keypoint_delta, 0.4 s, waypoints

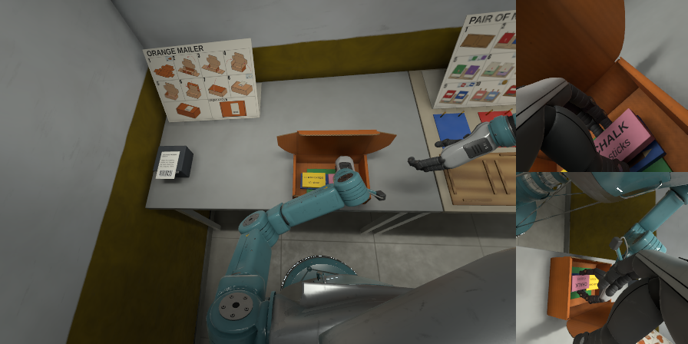R 357 602 276, -23 85 48, -83 9 -56, 66, tips 15 7 124, 21 87 125, 4 87 125. L 170 774 290, 0 100 2, -8 2 -100, 40, tips 14 -8 124, 21 -63 126, 4 -62 126. Base. Camera 1648, -14 91 38, 99 15 0

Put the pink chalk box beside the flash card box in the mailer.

R500500500t500500500i500500500m500500500 L499519500501499516500499487t501493500i500504499m500504499 B500499500
